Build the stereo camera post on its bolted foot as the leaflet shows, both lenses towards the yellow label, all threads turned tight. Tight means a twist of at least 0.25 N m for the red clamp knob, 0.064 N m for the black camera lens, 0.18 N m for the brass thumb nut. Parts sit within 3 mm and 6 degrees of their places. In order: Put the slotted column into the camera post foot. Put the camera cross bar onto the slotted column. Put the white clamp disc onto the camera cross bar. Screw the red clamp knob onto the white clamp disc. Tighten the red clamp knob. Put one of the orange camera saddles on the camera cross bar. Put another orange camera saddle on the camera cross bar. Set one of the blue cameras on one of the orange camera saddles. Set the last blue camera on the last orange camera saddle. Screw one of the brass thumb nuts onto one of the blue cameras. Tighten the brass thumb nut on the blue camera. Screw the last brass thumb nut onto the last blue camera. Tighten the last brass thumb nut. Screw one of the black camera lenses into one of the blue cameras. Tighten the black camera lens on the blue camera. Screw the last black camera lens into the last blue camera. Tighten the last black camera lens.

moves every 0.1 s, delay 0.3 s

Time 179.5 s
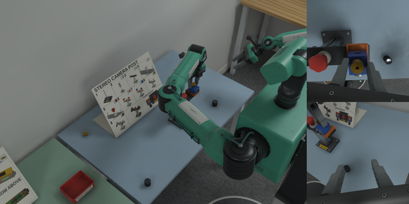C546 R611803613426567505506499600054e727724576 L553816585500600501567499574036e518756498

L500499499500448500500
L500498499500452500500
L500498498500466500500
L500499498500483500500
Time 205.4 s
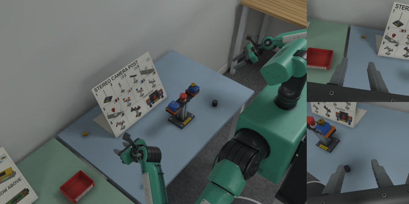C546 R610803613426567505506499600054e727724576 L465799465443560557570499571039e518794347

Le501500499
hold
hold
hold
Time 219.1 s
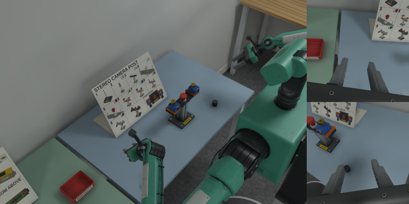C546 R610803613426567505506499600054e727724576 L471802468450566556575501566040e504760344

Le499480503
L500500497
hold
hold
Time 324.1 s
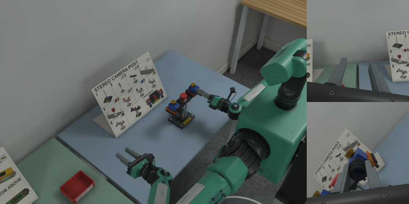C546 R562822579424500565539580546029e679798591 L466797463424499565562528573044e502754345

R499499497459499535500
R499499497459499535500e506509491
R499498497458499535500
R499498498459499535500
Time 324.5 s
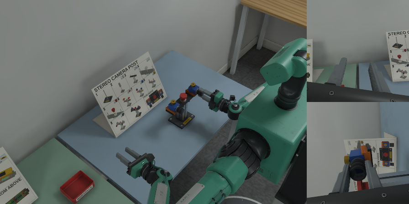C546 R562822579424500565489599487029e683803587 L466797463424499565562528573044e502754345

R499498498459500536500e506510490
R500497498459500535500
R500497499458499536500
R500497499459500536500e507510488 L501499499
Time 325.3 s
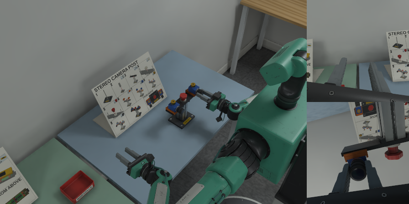C546 R562823578424501565437475426029e689812577 L466797462424499565562528573044e502753345

R502497501459501535500e506512483
R502497501468501528500
R503498502486501513500
hold
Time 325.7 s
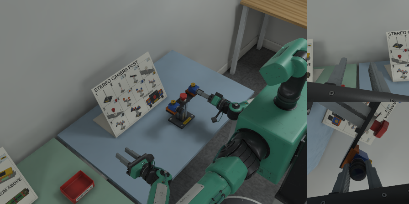C546 R561823578423501564469412464029e692817570 L465797462424499565562528573044e502754345

hold
hold
R503498502501501500511
hold
hold
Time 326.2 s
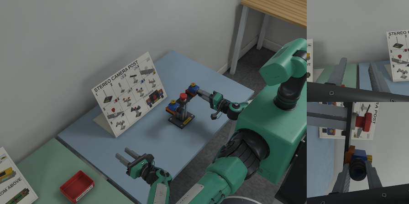C546 R561822577423501564479405476029e693818568 L465797462424499565562528573044e502754345

hold
R500500499509500492500
R500500499526500478500e494492513
R501500500537500469500
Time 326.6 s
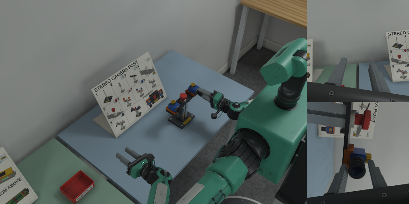C546 R562822578424500565479405476040e693818568 L466797463424499565562528573044e502754345

R501500500540500466500e493488518
R501499500540500466500
R501499500540500466500e492489516
R501499499541500466500
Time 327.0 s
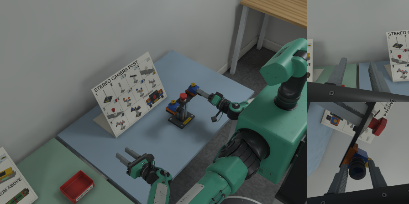C546 R562822578424500565450436442040e690814574 L466797462424499565562528573044e502754345

R501499500540500466500e492489513
R501499500540500466500
R501499499540500466500e491490512
R501499499541500466500
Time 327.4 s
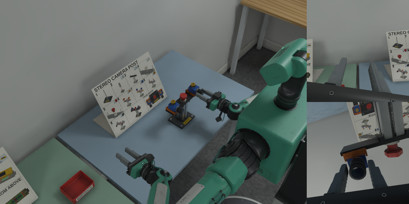C546 R562822578424500565436511424040e687809580 L466797462424499565562528573044e502754345

R501499500540500466500
R501499500541500466500e491490511
R501499499540500466500
R500499500540500466500
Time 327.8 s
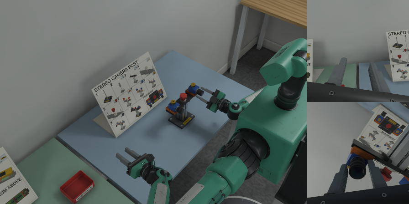C546 R562822578424500565461580454040e684805585 L466797462424499565562528573044e502754345

R500500500540500466500e490490510
R501499500541500466500
R501499500540500466500
R501500500541500466500e491491508
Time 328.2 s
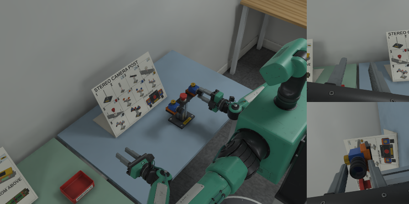C546 R562822578424501565511599512040e680800590 L466797462424499565562528573044e502754345

R501499499541500466500
R501499500540500466500
R501499500540500466500e490490509
R501499500541500466500
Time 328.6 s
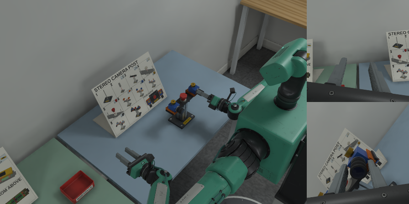C546 R562822578424500565554556563040e677796593 L466797462424499565562528573044e502754345

R501499499540500466500
R501500499540500466500e489489508
R501500499541499466500
R501499500541500465500
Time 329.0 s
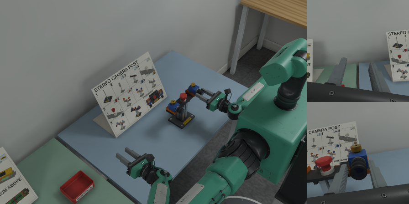C546 R562822578424500565563478574040e673793596 L466797462424499565562528573044e502754345

R501499500540500466500e488489507
R501499500532500473500
R500499500519500484500
R501499499508500493500
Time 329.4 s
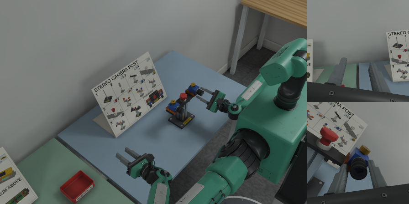C546 R562822578424500565533414539040e668788600 L466797462424499565562528573044e502754345

hold
hold
R501499500500500500477
hold
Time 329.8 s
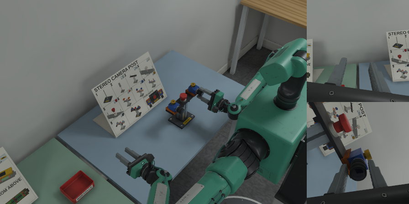C546 R562822578424500565512402515040e666786600 L466797462424499565562528573044e502754345

hold
hold
R501500500497500503500
R501500500483500515500
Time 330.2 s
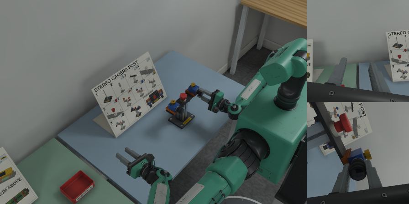C546 R562822578424501565512402515029e666786600 L466797462424499565562528573044e502754345

R501500500467500528500e508508495
R501500500460500534500
R501500500459500535500
R501500500459500535500e509510493
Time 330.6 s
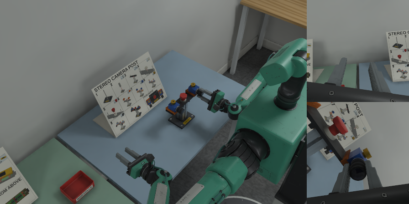C546 R562822578424500565533414539029e668788599 L466797462424499565562528573044e502754345

R500501500458500535500
R500501500458500535500
R500501499459500534500e508510493
R500501499459500534500
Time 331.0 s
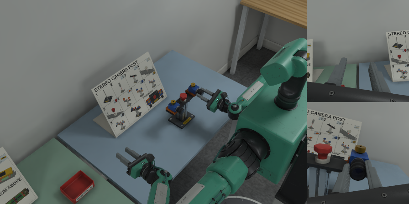C546 R562822578424500565563479574029e673792596 L466797463424499565562528573044e502754345

R500501499458500535500
R499501499458500534500e507510493
R499501498458500535500
R499500498458500535500e506509492
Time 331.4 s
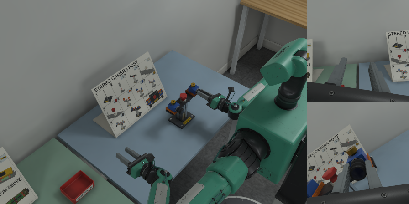C546 R562822578424500565553557563029e678797592 L466797463424499565562528573044e502754345

R499500498458499535500
R499500498459499535500
R499499498459499534500e506510491
R499499498458499535500
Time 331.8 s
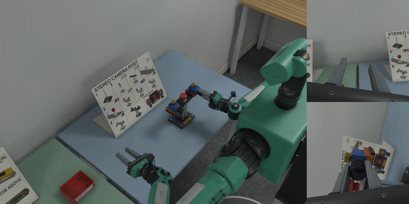C546 R562822579424500565509599510029e681801589 L466797463424499565562528573044e502754345

R499498498459499535500e506509491
R499498498458499535500
R499497498459500535500e506510489
R499497499459500535500
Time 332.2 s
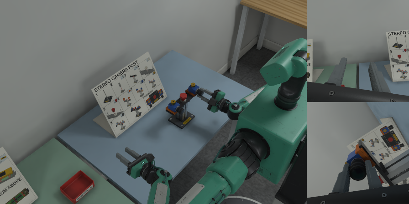C546 R562823578424500565459577452029e684805585 L466797463424499565562528573044e502754345

R500497499459500536500e506510488
R500497500459500535500
R500497500459500536500e507510487
R501497500460500535500
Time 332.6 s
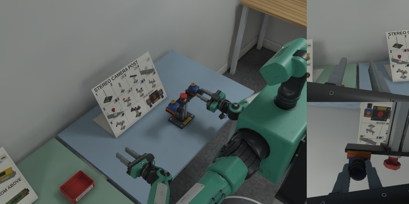C546 R562823578424501565435507424029e688810579 L466797462424499565562528573044e502754345

R501497501459500535500e506511485
R501497501460501535500
R502497502462501533500e505511484
R502498502477501520500
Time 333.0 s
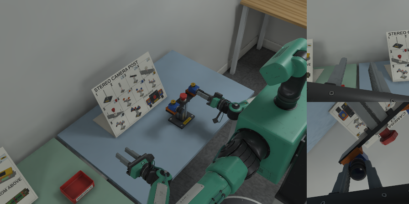C546 R561823578423501564453431445029e691815573 L466797462424499565562528573044e502754345

R502498502493501507500
hold
hold
R502498502501501500511
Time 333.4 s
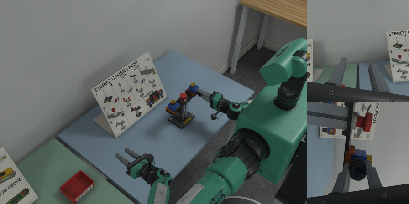C546 R561822578423501564479405476029e693818568 L465797462424499565562528573044e502754345

hold
hold
hold
R501501499503500497500
R501500499517500485500
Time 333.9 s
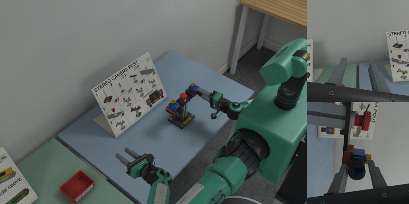C546 R561822578424500565479405476040e693818568 L466797462424499565562528573044e502754345

R501499500532500473500e494490516
R501499500538500468500
R501500500540500466500e492488517
R501499500540500466500
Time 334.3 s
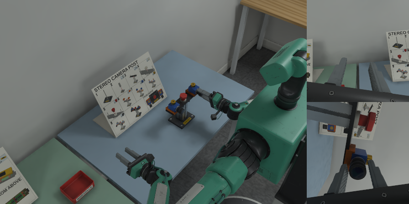C546 R561822578424500565465416459040e691816571 L466797462424499565562528573044e502754345

R501499500540500467500e492489515
R501499499539500467500
R501499500540500465500
R501499500540500466500e492489513
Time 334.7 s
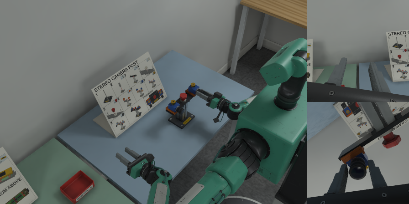C546 R561822578424500565436479426040e688811578 L466797462424499565562528573044e502754345

R501500499540500467500
R501500500540500466500e491490511
R501499500540500466500
R501499500540500466500
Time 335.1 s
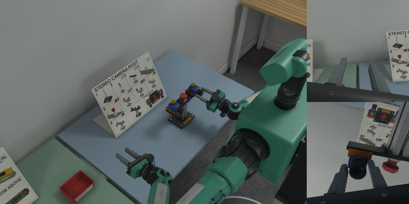C546 R562822578424500565447557437040e685806583 L466797462424499565562528573044e502754345

R501499499540500467500e491490510
R500499499540500467500
R500499500539500466500
R501499500539500466500e491490510
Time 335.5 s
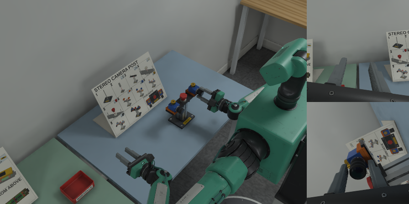C546 R562822578424500565490599488040e682802588 L466797462424499565562528573044e502754345

R501499499540500467500
R501499500541500466500
R501500500540500466500e491490509
R501500499540500466500
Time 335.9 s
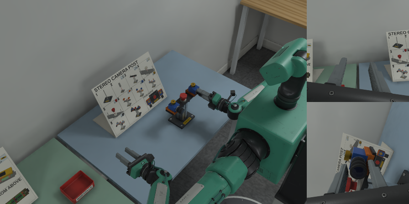C546 R562822578424501565539580545040e678798592 L466797462424499565562528573044e502754345

R501499500538500468500
R501499500526500478500
R501499500513500490500
R501500499504500496500e496496503
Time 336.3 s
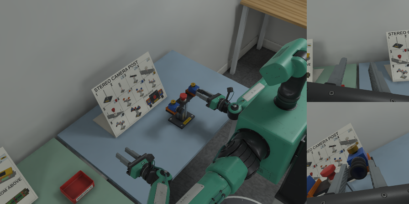C546 R561822578424500565565512575040e674794595 L466797462424499565562528573044e502754345

hold
R501499500
R501499500500500500477
hold
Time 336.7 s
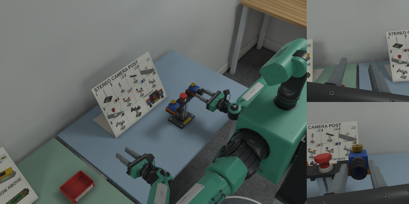C546 R562822578424501565565488575040e673793596 L466797462424499565562528573044e502754345

hold
R500499498500499501500
R500499498498499503500
R500499499485499513500
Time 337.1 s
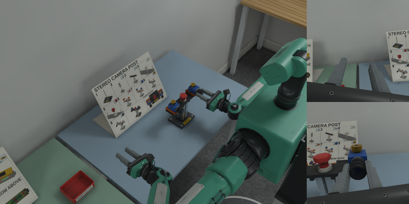C546 R562822578424501565565488575029e673793596 L466797463424499565562528573044e502754345

R500499499471500525500
R500499499464500531500
R500499499463500531500e507508494
R500499499463500531500
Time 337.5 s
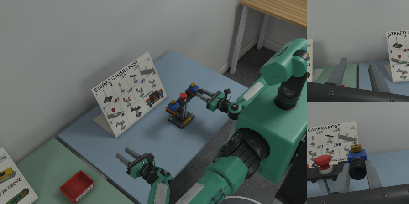C546 R562822578424501565565509575029e675795595 L466797463424499565562528573044e502754345

R500499499464500531500e506507494
R500499499464500531500
R500499499463500531500
R500499499464500531500e506509493
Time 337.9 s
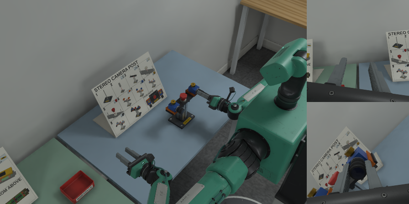C546 R562822578424500565544574551029e678798592 L466797463424499565562528573044e502754345

R500499499464500531500
R500499499464500531500
R501499499463500531500e506508492
R501499499463500531500
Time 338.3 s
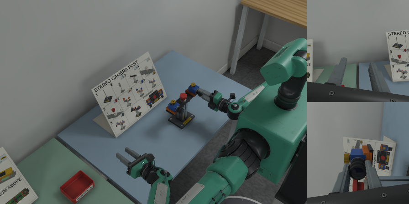C546 R562822578424500565501600501029e682802588 L466797462424499565562528573044e502754345

R501499499464500530500
R501499499464500531500e506508491
R501499499464500530500
R501499499467500527500
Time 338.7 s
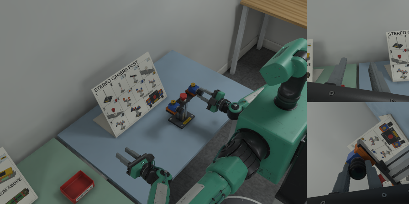C546 R562822578424500565457575449029e685806584 L466797463424499565562528573044e502754345

R501499500471500525500e505507492
R501499500473500523500
R501499500476500521500
R501500499485500512500
